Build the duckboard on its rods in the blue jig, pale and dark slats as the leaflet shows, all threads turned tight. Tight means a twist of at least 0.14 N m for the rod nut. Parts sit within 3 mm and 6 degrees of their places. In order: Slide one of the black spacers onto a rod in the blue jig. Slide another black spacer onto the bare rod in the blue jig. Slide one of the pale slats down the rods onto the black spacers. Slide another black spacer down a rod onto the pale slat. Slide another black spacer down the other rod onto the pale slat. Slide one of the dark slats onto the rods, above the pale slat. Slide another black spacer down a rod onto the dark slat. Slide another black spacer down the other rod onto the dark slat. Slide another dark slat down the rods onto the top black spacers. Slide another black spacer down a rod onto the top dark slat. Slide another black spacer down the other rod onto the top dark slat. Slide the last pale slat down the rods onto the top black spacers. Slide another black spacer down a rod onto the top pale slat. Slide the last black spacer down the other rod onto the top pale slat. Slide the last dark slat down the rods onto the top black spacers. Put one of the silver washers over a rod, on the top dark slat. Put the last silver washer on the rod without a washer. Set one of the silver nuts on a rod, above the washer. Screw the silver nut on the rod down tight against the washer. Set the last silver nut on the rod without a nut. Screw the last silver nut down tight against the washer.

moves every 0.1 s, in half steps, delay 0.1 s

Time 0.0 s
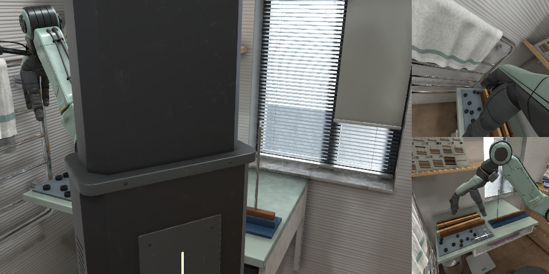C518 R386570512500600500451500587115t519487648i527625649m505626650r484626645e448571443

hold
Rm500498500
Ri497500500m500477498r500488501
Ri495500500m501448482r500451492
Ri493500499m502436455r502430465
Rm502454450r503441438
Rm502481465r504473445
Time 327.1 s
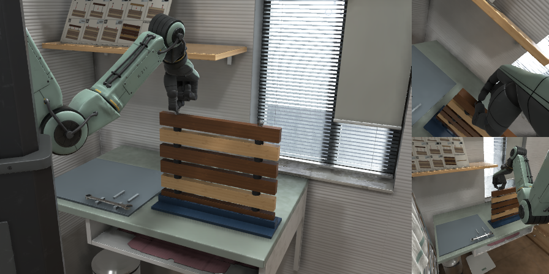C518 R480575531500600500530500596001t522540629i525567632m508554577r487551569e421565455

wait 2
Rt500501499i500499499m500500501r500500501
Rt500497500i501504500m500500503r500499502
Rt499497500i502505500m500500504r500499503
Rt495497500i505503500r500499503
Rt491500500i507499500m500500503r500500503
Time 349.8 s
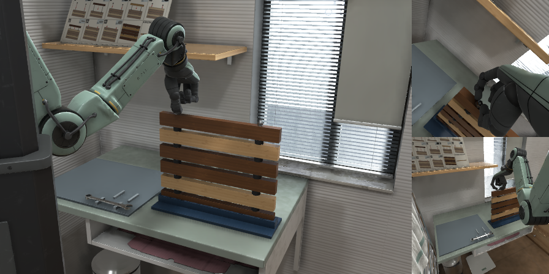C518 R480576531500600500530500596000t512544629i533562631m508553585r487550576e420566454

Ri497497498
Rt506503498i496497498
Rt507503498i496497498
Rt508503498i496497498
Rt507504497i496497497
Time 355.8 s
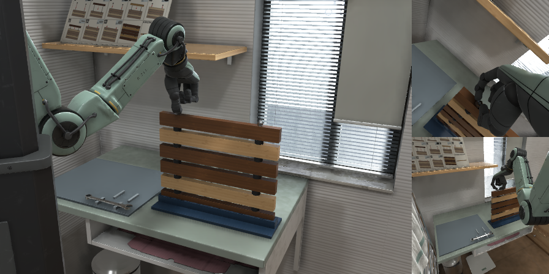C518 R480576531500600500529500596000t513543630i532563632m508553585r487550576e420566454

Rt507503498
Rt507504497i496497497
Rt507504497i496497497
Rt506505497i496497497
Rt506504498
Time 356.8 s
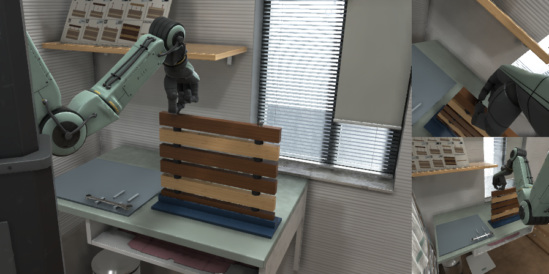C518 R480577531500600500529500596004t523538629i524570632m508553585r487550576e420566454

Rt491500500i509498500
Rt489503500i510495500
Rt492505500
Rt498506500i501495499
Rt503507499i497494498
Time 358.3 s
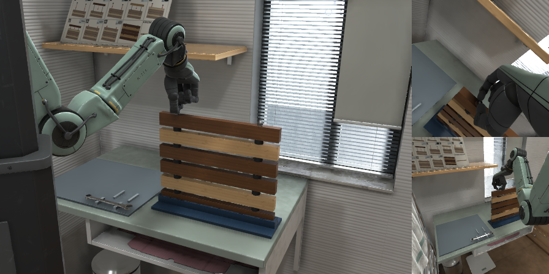C518 R480577531500600500529500596000t519541629i526566632m508553585r487550576e420566454

Rt502499500i499501499
Rt502497500i499504500
Rt501497500i500505500
Rt497497500i503503500
Rt492499500i507500500
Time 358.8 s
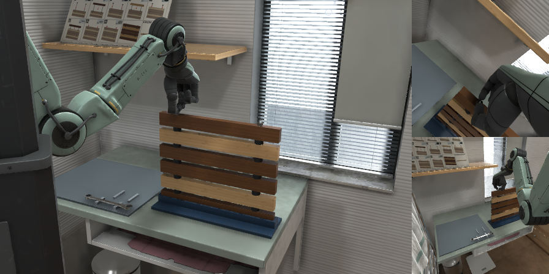C518 R480577531500600500529500596005t523538629i524571632m508553585r487550576e420566454

Rt489502500i510496500
Rt490504500i508495500
Rt496505500i503495499
Rt501506500i498494499
Rt505507499i496493498
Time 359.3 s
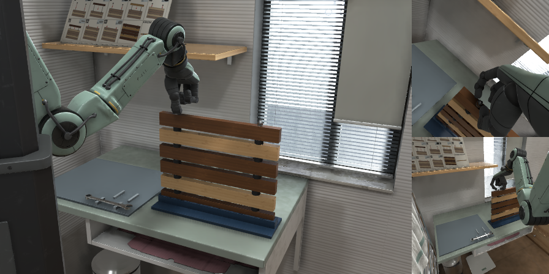C518 R480577531500600500529500596000t511541629i535566631m508553585r487550576e420566454

Rt505505499i496495498
Rt505504499i497497499
hold
Rt506503498i496497498
Rt507503498
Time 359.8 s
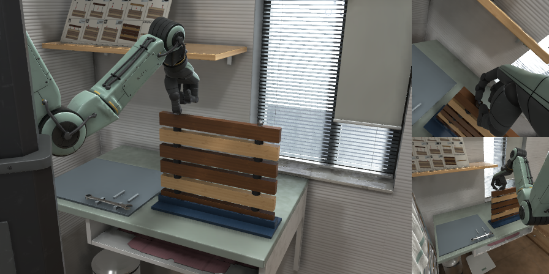C518 R480577531500600500529500596000t513543630i532564632m508553585r487550576e420566454

Rt508503497i496497497
Rt507504497i496497497
Rt506504497
Rt505504498
Rt503500500i499500499
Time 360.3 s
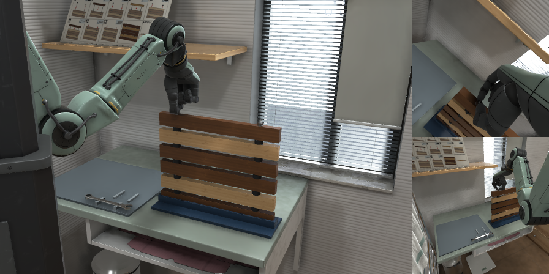C518 R480577531500600500529500596000t521540629i525566632m508553585r487550576e420566454

Rt502498500i499503499
Rt501497500i499505500
Rt498497500i501504500
Rt494499500i505501500
Rt490501500i509498500
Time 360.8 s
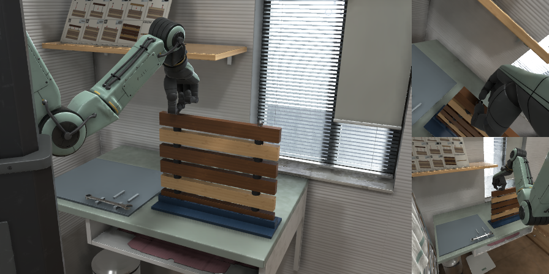C518 R480577531500600500529500596006t522537629i525571631m508553585r487550576e420566454

Rt489504500i509495500
Rt493504500i505495500
Rt499506500i500494499
Rt504506499i497494498
Rt506507499i496494498
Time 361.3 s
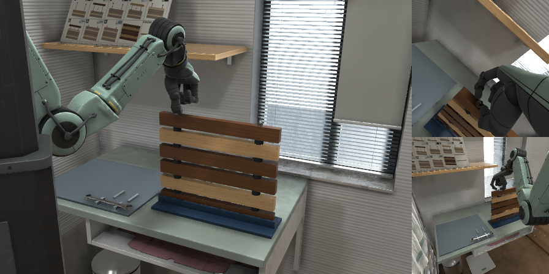C518 R480577531500600500529500596000t511542629i534565631m508553585r487550576e420566454

Rt505504499
Rt506503499i497497499
Ri497497498
Rt507503498i496497498
Rt507503498i496497498
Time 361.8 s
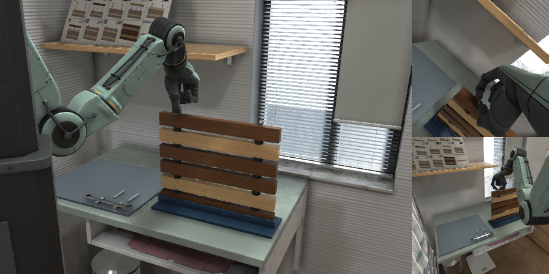C518 R480577531500600500529500596000t514542630i531564632m508553585r487550576e420566454

Rt507504497i496497497
Rt507504497i497497497
hold
Rt505504498i499496497
Rt502498500i498501499
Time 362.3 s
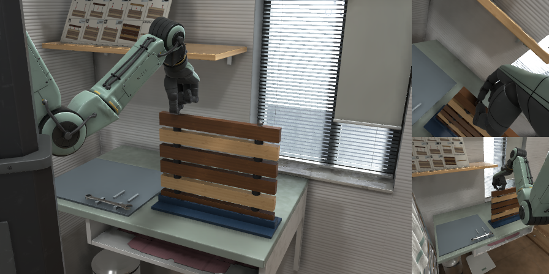C518 R480577531500600500529500596000t521541629i526567632m508553585r487550576e420566454

Rt502496500i499504499
Rt500496500
Rt496498500i503503500
R500500500t491500500i508499500
Rt489503500i510496500
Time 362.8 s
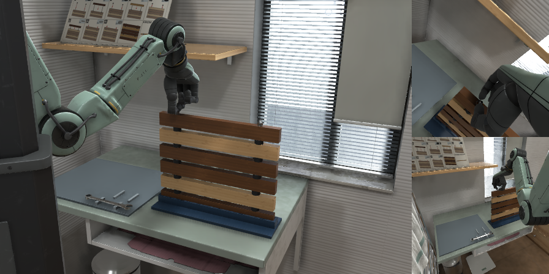C518 R480577531500600500529500596006t522537629i525571631m508553585r487550576e420566454

Rt491505500i507495500
Rt497505500i502495500
Rt502506499i497494499
Rt505507499i496493498
Rt505505500
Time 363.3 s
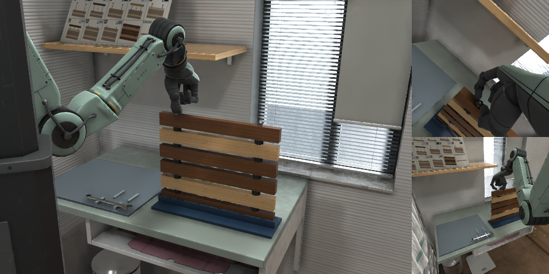C518 R480577531500600500529500596000t512543628i533563631m508553585r487550576e420566454

Ri497497499
Rt506503499i496497498
Rt507503498
Rt508503498i496497497
Rt508503497i496497497
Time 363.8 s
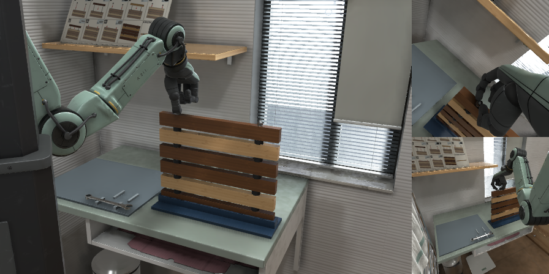C518 R480577531500600500529500596000t514542630i531565632m508553585r487550576e420566454

Rt508504497i496497497
Ri497496497
Rt505505498
Rt503499500i499500499
Rt502497500i499503499
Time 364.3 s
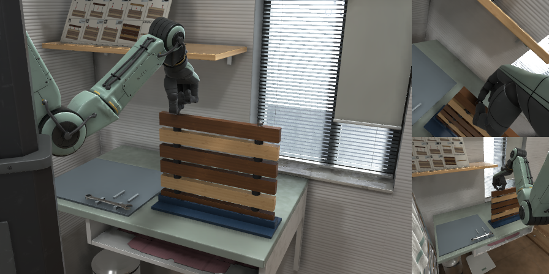C518 R480577531500600500529500596000t521541629i525567632m508553585r487550576e420566454

Rt501496500i499504499
Rt498497500i502504500
Rt493499500i506501500
Rt490502500i510497500
Rt490504500i509495500
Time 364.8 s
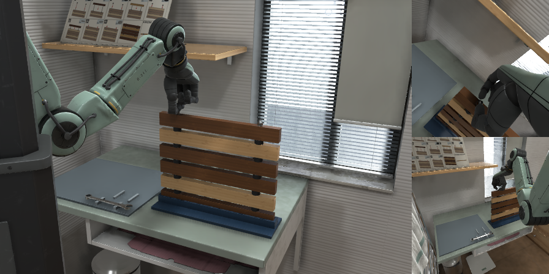C518 R480577531500600500529500596006t518537629i529571631m508553585r487550576e420566454

Rt494505500i504495500
Rt500506500i499494499
Rt504507499i496493498
Rt506506499i496494498
Rt506504499
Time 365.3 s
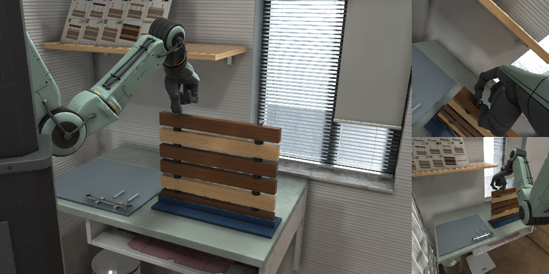C518 R480577531500600500529500596000t512544629i533563631m508553585r487550576e420566454

Rt506503499i497497499
Rt507503498i496497498
Rt508503498i496497498
Rt509503498i496497498
Ri496497497
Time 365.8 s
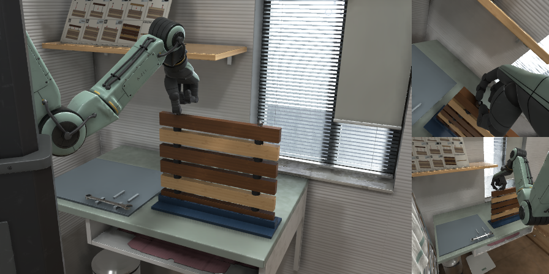C518 R480577531500600500529500596000t514542630i530565632m508553585r487550576e420566454

Rt509504497i496497497
hold
Rt506505498
Rt502498500i499502499
Rt502497500i499504500
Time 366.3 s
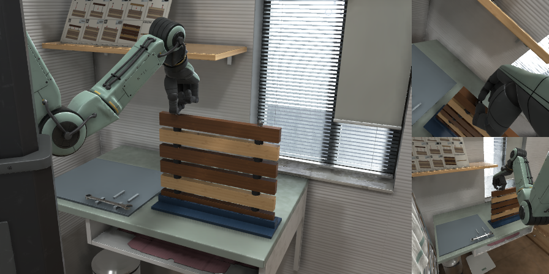C518 R480577531500600500529500596001t521540629i525567632m508553585r487550576e420566454

R497500500t500497500i500504500
Rt495498500i504502500
Rt491501500i509498500
Rt489503500i510496500
Rt492505500i506495500
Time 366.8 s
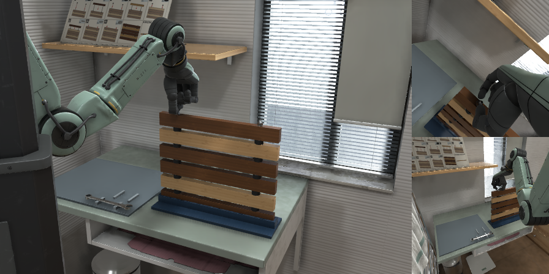C518 R479577531500600500529500596005t518537629i529570632m508553585r487550576e420566454

Rt498505500i501495499
Rt503506499i497494498
Rt506507499i496493498
Rt505504499i497496499
hold
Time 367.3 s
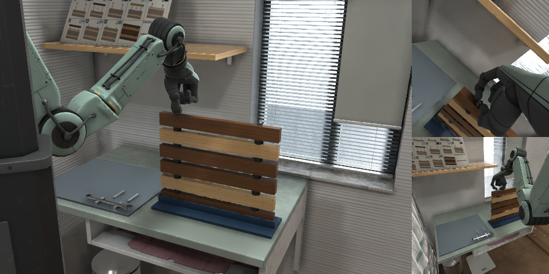C518 R480577531500600500529500596000t512544629i533563631m508553585r487550576e420566454

Ri497496498
Rt504504498
Ri497496497
Rt505503498
Ri498496497
Ri498496497
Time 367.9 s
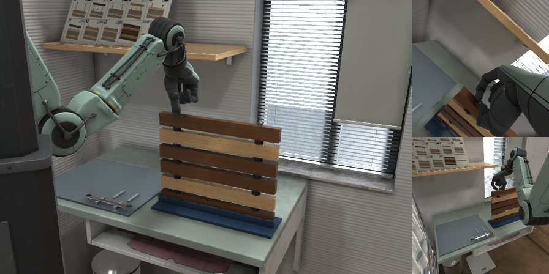C518 R479577531500600500529500596000t514543629i531564632m508553585r487550576e420566454

hold
Rt500500499i500501500
Rt498497500i502503500
Ri503504500
Rt497498500i503503500
Rt497500500i503500500
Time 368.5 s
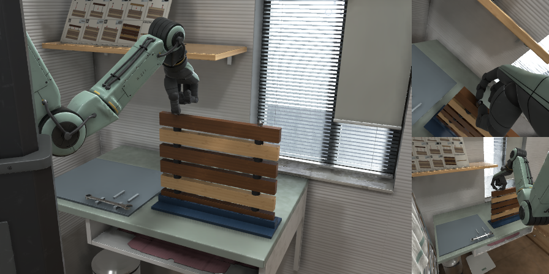C518 R480577531500600500529500596002t514540629i532568632m508553585r487550576e420566454

Rt497502500i503498500
Rt497502500
Rt500503499i500497499
Rt503505499i497495498
Rt505506499i495493498
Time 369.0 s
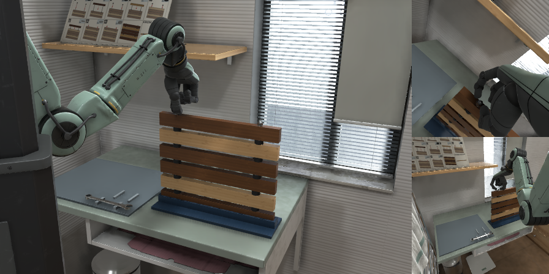C518 R480577531500600500530500596000t510541629i536566632m508553585r487550576e420566454

Rt506505500
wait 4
Rt503504498
hold
hold
hold
Rt503505498
Rt501502498i499498498
Rt498499499i502501499
Rt497497499i503503499
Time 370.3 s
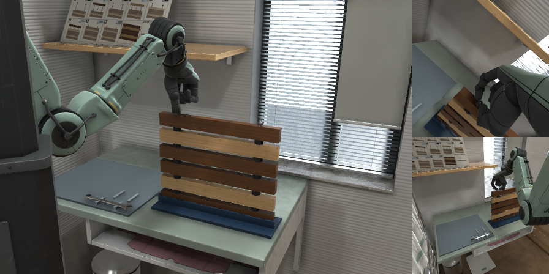C518 R480577531500600500529500596000t514543629i533563632m508553585r487550576e420566454

Rt499496500i501504500
Rt503496500i497505500
Rt508496500i493505500
Rt509497500i492504500
Rt499501500i501500500
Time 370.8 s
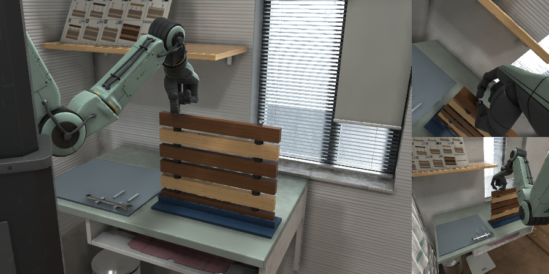C518 R480577531500600500530500596006t519537629i528571631m508553585r487550576e420566454

Rt502501500i498503500m500499503r500499502
Rt503501500i496504499m500499504r500499503
Rt505502500i495502499r500499503
R500500500500490500500t502498500i497503500
R499502501500476500500
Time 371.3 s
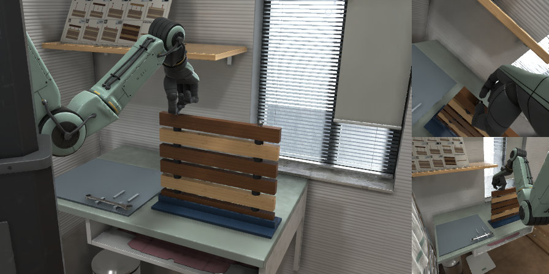C518 R480577531500600500528500596005t522539629i525574630m508552589r487549580e420566454

R500502503500474500500
R501500501500482500500
R500498500500482500500
R499500499501478501500
R500500500501482501500
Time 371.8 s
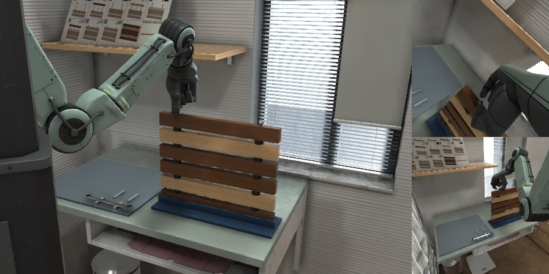C518 R479577531500600500505500600009t522536629i524576631m508552589r487548580e425564456

R500500500500492500500
hold
hold
Rt500503500i500497500
Rt500505500i500495500
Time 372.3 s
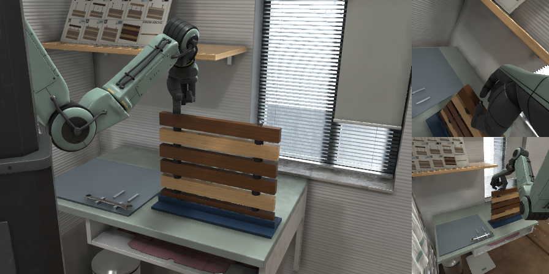C518 R479577531500600500502500600008t522537629i524575631m508552589r487548580e425563456

R499500501i500495500
Ri501494500
Rt501497500i501494500
Ri501494500
Ri500494500
